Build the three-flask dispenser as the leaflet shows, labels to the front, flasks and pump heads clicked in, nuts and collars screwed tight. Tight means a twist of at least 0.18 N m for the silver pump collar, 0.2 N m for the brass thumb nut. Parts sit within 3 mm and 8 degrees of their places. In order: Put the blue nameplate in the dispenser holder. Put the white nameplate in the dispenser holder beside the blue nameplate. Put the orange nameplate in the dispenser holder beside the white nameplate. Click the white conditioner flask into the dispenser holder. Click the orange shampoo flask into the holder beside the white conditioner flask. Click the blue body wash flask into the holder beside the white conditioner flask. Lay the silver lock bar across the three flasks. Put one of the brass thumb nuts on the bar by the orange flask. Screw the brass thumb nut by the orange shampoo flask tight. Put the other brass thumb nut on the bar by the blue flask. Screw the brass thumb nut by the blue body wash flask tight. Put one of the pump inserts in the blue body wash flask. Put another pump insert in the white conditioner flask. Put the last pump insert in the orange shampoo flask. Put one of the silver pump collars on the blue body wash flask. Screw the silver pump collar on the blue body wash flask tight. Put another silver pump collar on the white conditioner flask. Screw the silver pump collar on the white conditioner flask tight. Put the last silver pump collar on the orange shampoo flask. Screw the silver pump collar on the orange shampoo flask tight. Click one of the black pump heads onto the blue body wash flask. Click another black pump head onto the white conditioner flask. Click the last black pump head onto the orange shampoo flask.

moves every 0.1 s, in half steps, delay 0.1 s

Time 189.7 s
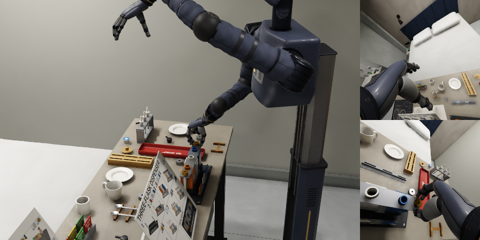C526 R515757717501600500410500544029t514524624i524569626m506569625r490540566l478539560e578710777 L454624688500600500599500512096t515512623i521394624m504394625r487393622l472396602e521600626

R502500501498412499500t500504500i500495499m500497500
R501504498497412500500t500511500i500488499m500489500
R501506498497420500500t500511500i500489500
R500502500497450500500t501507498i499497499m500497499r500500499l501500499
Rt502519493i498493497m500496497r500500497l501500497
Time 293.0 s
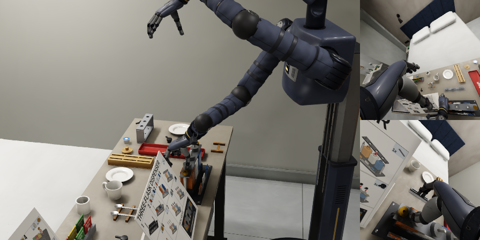C526 R494755667500600500403500523053t520509624i524578625m506578625r490541566l479540559e564707729 L486624691500600500599500512096t515512623i521394624m504394625r487393622l472396602e553600630

R514502543t492505500
R531504531t490500500
R541504516t491495500
R542504496t494492500
R537502478t497490501
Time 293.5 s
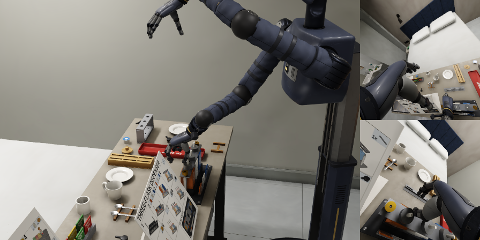C526 R496755676500600500403500523037t514525623i524578625m506578625r490541566l479540559e568710737 L486624692500600500599500512096t515512623i521394624m504394625r487393622l472396602e553600630

R524502463t500490501e501500480
R506502458t504491501
R488500461t506494501
R475502474t508499501
R463500487t508503500
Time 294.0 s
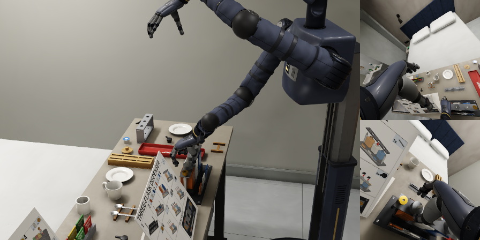C526 R500755668500600500403500523053t509509624i524578625m506578625r490541566l479540559e568710731 L486623692500600500599500512096t515512623i521394624m504394625r487393622l472396602e553600630

R462500505t505507500
R468500523t502509500
R480502536t499510500
R495502543t496509499
R514504543t492506499
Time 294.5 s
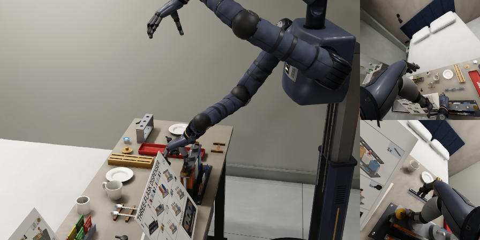C526 R492755668500600500403500523051t522512625i524578625m506578625r490541566l479540559e564707730 L486624691500600500599500512096t515512623i521394624m504394625r487393622l472396602e553600630

R531504534t491501500
R541504516t492496500
R544504495t494492501
R538502477t497489501
R528502464t500488502e503502481
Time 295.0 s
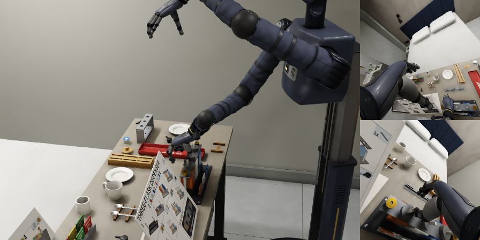C526 R498756676500600500403500523038t511525623i524578625m506578625r490541566l479540559e569711737 L486624692500600500599500512096t515512623i521394624m504394625r487393622l472396602e553600630

R521502466t503490501
R519500477t506493501
R515502492t505499500
Rt503503500
hold
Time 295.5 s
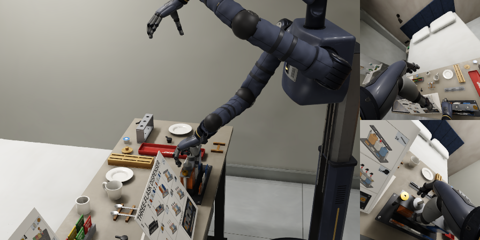C526 R504756669500600500403500523051t513511624i524578625m506578625r490541566l479540559e570711734 L486624691500600500599500512096t515512623i521394624m504394625r487393622l472396602e553600630

hold
Rt500502500
R500502500500476500500t500502500m500499500
R500506500500434500500t501509499i500496500m500496499r500500498l500500499
R502506501500406500500t500507500i500493500m500493500r500499500l500499500e474478590
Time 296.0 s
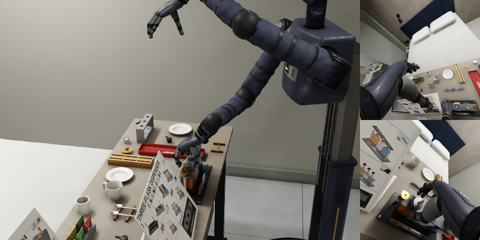C526 R504756669500600500401500516047t515516624i524578625m506578625r490541566l479540559e570711736 L486624691500600500599500512096t515512623i521394624m504394625r487393622l472396602e553600630

R500502503500396500500t500511500i500489500m500489500
R500500503498418499500t500499500i500499500m500499501r500500501
R500498500497460500500t500506499i500499500m500499500r500500499l501500499
Rt500514496i499496499m500497498r500500497l501501498
Rt501521495i499492498m500492497l501501497
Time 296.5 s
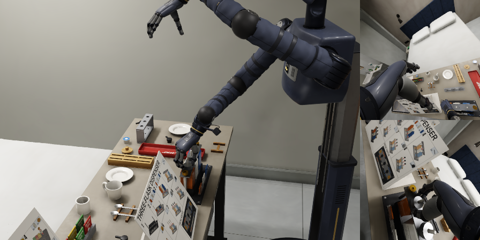C526 R504757670500600501414500448033t516522624i524571625m506571625r490540566l478539559e563705753 L486624692500600500599500512096t515512623i521394624m504394625r487393622l472396602e553600630

Rt502519495r500500497
Ri499491498m500493498r500500497l500500498
R498498499500512500500t503519495i499490498m499492498r500500497l500500498
R498500499500532500500t502516496i499492498m499493498r500500497l500500498
R498500499500546500500t502514497i499493499m500494499r500500497l500501498
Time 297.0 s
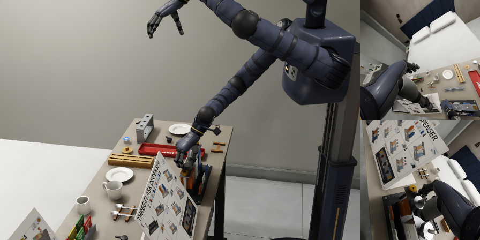C526 R504757669500600500414500450028t514526624i524570625m506569624r490540561l479540555e564705753 L486624692500600500599500512096t515512623i521394624m504394625r487393622l472396602e553600630

R498498499500550500500t504517496m500494498l500501498
R498500499500550500500t506519495i499492498m500492497r500501498l500501498e515514458
R499500502500552500500t507520494m499491497r500501498l500501498
R499500502502552501500t508522494i498490498m499490497
R499500502503552500500t510522494r499501499l500501499
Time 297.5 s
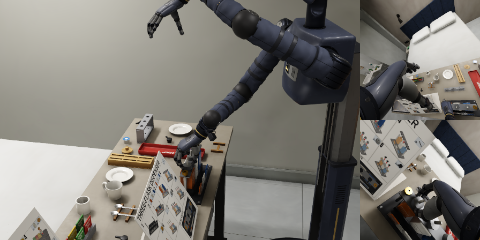C526 R504757669500600499400500492027t510526624i524568625m506569624r490541558l478541552e569710743 L486623692500600500599500512096t515512623i521394624m504394625r487393622l472396602e553600630

R499500502503552500500
R499500502500552500500
R500500503500552500500t513522494r500502499e501498449
R501500498500550500500e486488454
R498500496500538500500t514522494i498489497m500494498e480484468
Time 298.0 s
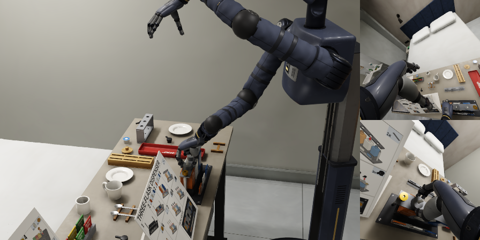C526 R504757670500600500408500539025t509527624i524568626m506566624r490542557l478542551e572712729 L486624692500600500599500512096t515512623i521394624m504394625r487393622l472396602e553600630

R497500495500520500500
hold
Rt516521493i498488496m500497499
hold
hold
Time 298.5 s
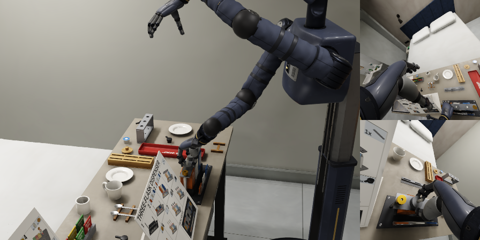C526 R505757670500600500416500555023t510528624i524568625m505564623r490543556l478542551e569710725 L487623692500600500599500512096t515512623i521394624m504394625r487393622l472396602e553600630

Rt508511498i499494499m500499500
R494502492t499500500i500500501m500499500e489494501
Rt500498500i500501500m500502500e487492502
Rt501497500i500503500m500503500
R498500493t503497500i500504500m500504500
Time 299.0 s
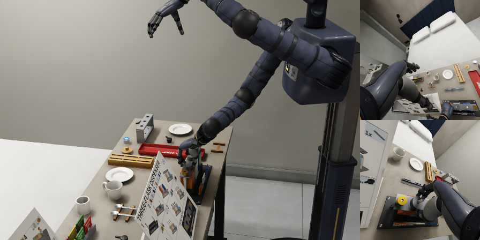C526 R504757670500600500416500555027t507525623i524569626m505565624r490543556l478542551e568709725 L486623692500600500599500512096t515512623i521394624m504394625r487393622l472396602e553600630

R500496494t505494500i500506500m500508500r500499502l500499501e489496504
Rt507494501m501507501r500497503l500500503e488494505
Rt506496501m501506501r500498506l500499504
Rt503499501r500499504l501497504
Rl501498505
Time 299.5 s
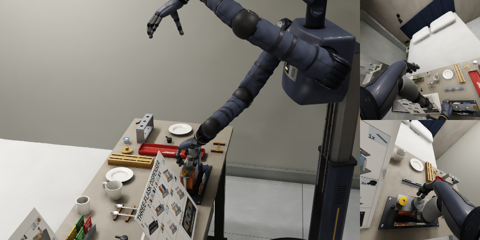C526 R504757669500600500416500555042t514518624i524576625m506574625r490540560l478541554e566708726 L486624692500600500599500512096t515512623i521394624m504394625r487393622l472396602e553600630

R502500501500494500500r500500502
R500500500500460500500r500500502
R500502500500426500500t501505500i500496500m500497501r500500504l500500502
R502502501500410500500t501506500i500489500m500490501
R502500501500414500500i500492500m500490500e480482588
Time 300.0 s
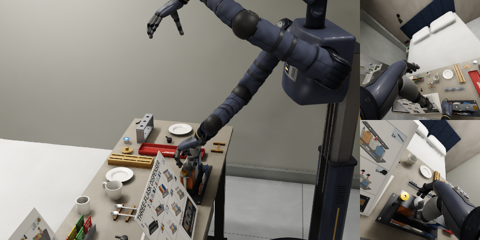C526 R504757669500600500402500521038t515520625i524574625m506574625r490540565l478539559e566709734 L486624691500600500599500512096t515512623i521394624m504394625r487393622l472396602e553600630

R500498500500446500500t500505500i500494500m500494500
R501498498498480499500t500505499i499497499m500499499
Rt500513497i499493498m500496498r500500498l501500498
Rt500520494i498490497m500492496r500500497
Rt501522494i498489497m500491496l501500497
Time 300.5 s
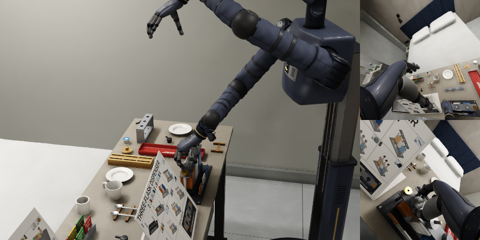C526 R504757669500600500401500488029t516524625i524568625m506567625r490541565l479539559e563706746 L486624692500600500599500512096t515512623i521394624m504394625r487393622l472396602e553600630

R501498498499502502500r500500497l501500497
R498498499500518500500t501520494i499489497r500500497
R498498499500536500500t500517495i499490497m500492497l501500498
R500498500500546500500t501514496i499492498m500494498r500500497l500500498
R500498500502548501500t504516496i498492498m499493498l500500498
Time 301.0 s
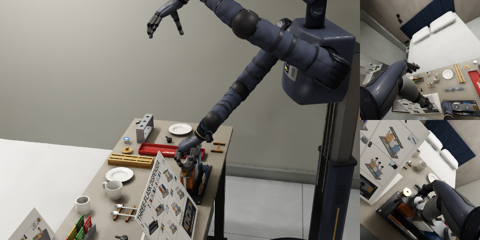C526 R504757669500600500400500502027t513525624i524567625m507567625r490540561l479539555e564707742 L486624692500600500599500512096t515512623i521394624m504394625r487393622l472396602e553600630

R500498503502546501500t507518495i498491498m499491497r500501497l500500498
R500498503500546500500t510521494i498490497m499490496l500501498
R500498500500546500500r500501498
R500498497500544500500t511520494m500492497r499501498l500501499e499494452
R500498497500528500500t513520495m500493498l500501499
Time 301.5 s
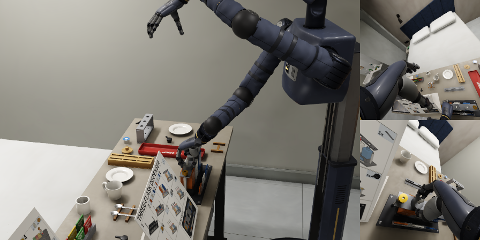C526 R504757670500600500412500547025t508526623i525567625m506565624r490541557l479540552e567709730 L486624692500600500599500512096t515512623i521394624m504394625r487393622l472396602e553600630

hold
Rt516520495i497489497r500502499l500501499
R500498497500502500500
R500498497t518520494
hold
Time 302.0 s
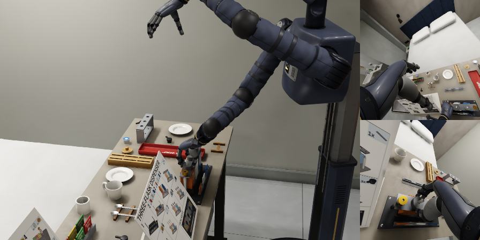C526 R504757670500600500416500554025t507526623i525567625m506566625r490543556l478542551e567708726 L486624692500600500599500512096t515512623i521394624m504394625r487393622l472396602e553600630

Rt514515497i497491498m500494498
Rt505505499i499497499m500498499
R498500499t500499500i500501500m500501500
Rt500498500i500502500m500502500
R500500497t501497500i500503500m500504500
R500498497t501496500i500504500m500505500
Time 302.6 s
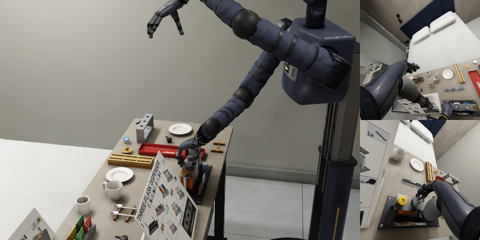C526 R504757670500600500416500554028t506524623i525569625m506567625r490543556l478542551e567708726 L486624692500600500599500512096t515512623i521394624m504394625r487393622l472396602e553600630

R500496500t505494501i500506500m500507500r500498504l500499504
Rt506496501i499504500l500499503
Rt506498501r500498507l501498506
Ri499501500l500499503
Rt502500500l500500503
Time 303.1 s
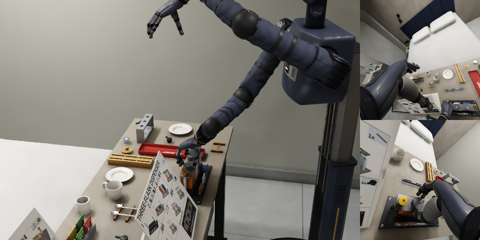C526 R504757669500600500416500554041t512518624i525575625m506575625r490541559l478541554e567708726 L486624692500600500599500512096t515512623i521394624m504394625r487393622l472396602e553600630

R500496500r500500502l500500502
R500480500t501500500r500500502
R500460500r500500502
R501438498l501500501
R501426498r500499501
